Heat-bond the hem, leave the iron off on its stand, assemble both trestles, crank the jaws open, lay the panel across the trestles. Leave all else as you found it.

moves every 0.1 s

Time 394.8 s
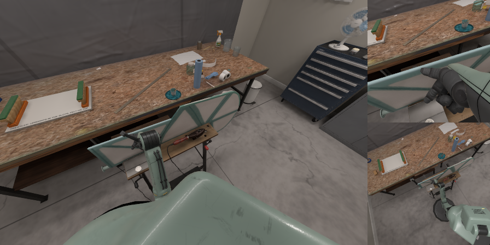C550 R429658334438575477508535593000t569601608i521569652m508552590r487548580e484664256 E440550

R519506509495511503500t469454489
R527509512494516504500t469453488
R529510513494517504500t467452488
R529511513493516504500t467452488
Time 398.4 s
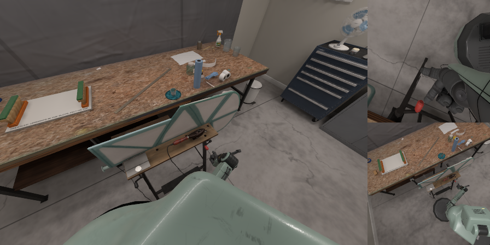C550 R556713357476542588511591460000t569601608i521569652m508552590r487548580e504664254 E440550

Rt469454489
Rt469453488
Rt469454489
Rt469453488
Rt469454489
Rt467452488
R500500500t469453489
Rt469454489
Rt467452488
Rt467452488
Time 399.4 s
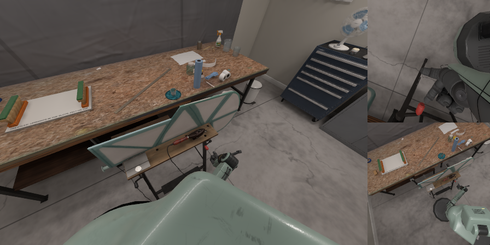C550 R557714357477542588511591459000t569601608i521569652m508552590r487548580e504664254 E440550

Rt469454489
R499500502t469454489
R492503507t467452487
R485506512500501500500t469454489
R482506517t469454489
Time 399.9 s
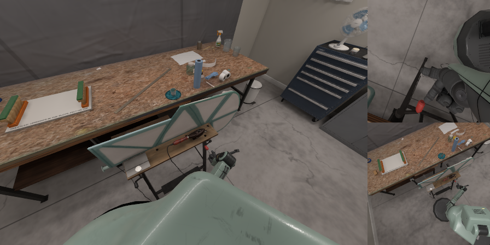C550 R553715360478542588510591459000t569601608i521569652m508552590r487548580e504664255 E440550

R483504520t467452488
R485502522t469454489
R487500522t469453489
R491500516t467452488
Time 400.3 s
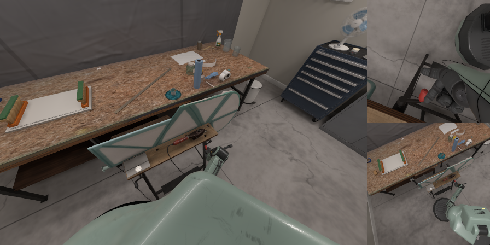C550 R547716369478542588510591459000t569601608i521569652m508552590r487548580e504663259 E440550

R494501509t467452487
R496505503t469453488
R497512499t469454489
R499520499t467452487
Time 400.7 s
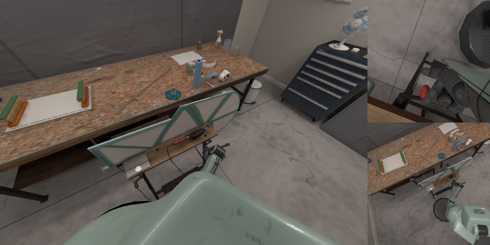C550 R544719372478542588510591459000t569601608i521569652m508552590r487548580e504663260 E440550

R502525501t469454489
R509529504t469453488
R516531508t467452488i495495498
R525525513t469454489i495494497
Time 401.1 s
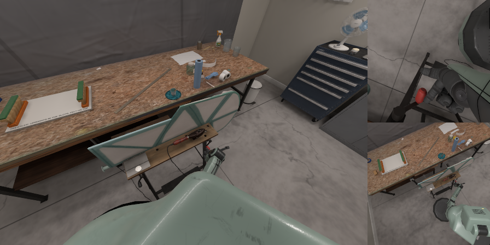C550 R548731374478542588510591459000t569601608i521568652m508552590r487548580e507661265 E440550

R531518516t469454489i495492497
R535507519t467452488i495491497
R540493521t467452488i495489496
R539476521t467452488i495488495
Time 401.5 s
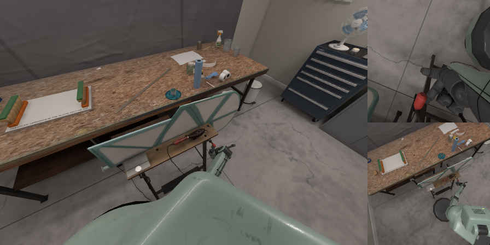C550 R563735382478541588510591460000t569601608i521567652m508552590r487548580e520653278 E440550

R531463517t469454489i496485495
R518456510t469453488i497486495
R504455502t469453489i497486495
R494458497t469453488
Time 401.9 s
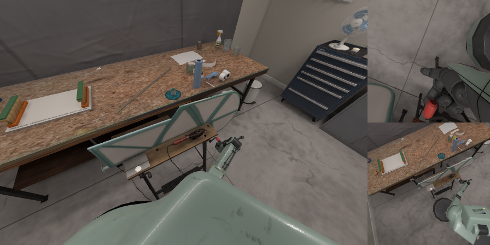C550 R572718386478543588510591459000t569601608i522565651m508552590r487548580e524650281 E440550

R483464492t469454489i498485494
R474469487t467452488i500483493
R465478482t469453489i498488495
R457490477t469454489i498491496
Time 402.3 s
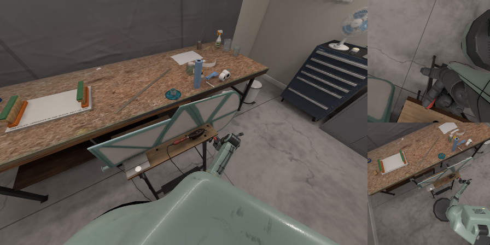C550 R562704381479543588511590458000t569601608i523557648m508552590r487548580e516656273 E440550

R455506476t467452488i495496498
R457521477t467452488i493503501
R467535482t469454489i493505501
R480545488t469454489i493503500
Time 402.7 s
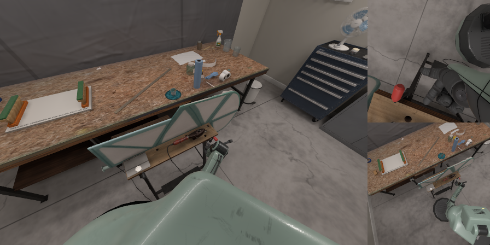C550 R546712372479543588511590459000t569601608i522566651m508552590r487548580e504663261 E440550

R494548497t467452487i494497498
R509545504t469453489
R520538509t469453489
R527527514t468452488
